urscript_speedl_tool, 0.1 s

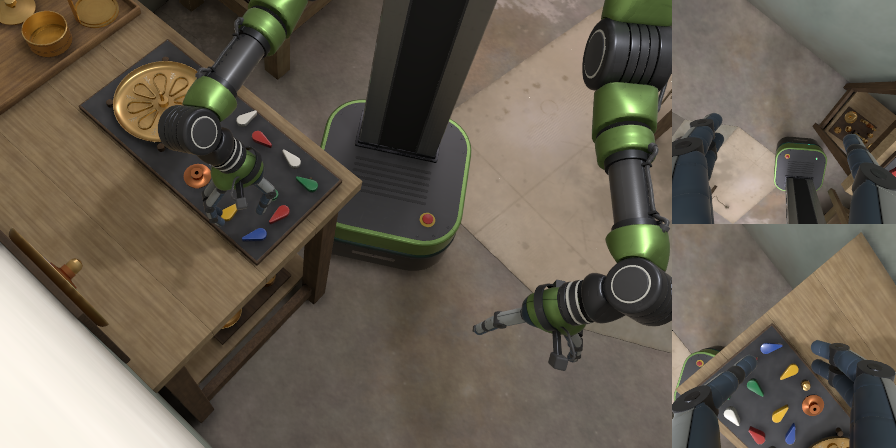R -105 1086 511, -2 98 -22, -97 -8 -24, 59, tips 0 -38 146, 12 37 147, -12 37 147. L 368 973 252, -2 100 -8, -98 0 21, 126, tips 0 75 145, 12 -74 147, -12 -74 147. Base. Camera 1264, 6 91 41, 100 -7 0

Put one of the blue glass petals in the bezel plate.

speedl(in_tool([-0.042, -0.050, 0.037, -0.11, 0.17, 0.40]), a=5) # right
rq_move(178) # right
set_thumb([0.000, 0.038, 0.000]) # right
set_index([0.000, -0.035, 0.000]) # right
set_middle([0.000, -0.034, 0.000]) # right
speedl(in_tool([0.000, 0.000, 0.000, 0.00, 0.00, 0.00]), a=5) # left
rq_move(0) # left
set_thumb([0.000, 0.000, 0.000]) # left
set_index([0.000, 0.000, 0.000]) # left
set_middle([0.000, 0.000, 0.000]) # left
set_base([0.000, 0.000, 0.00])
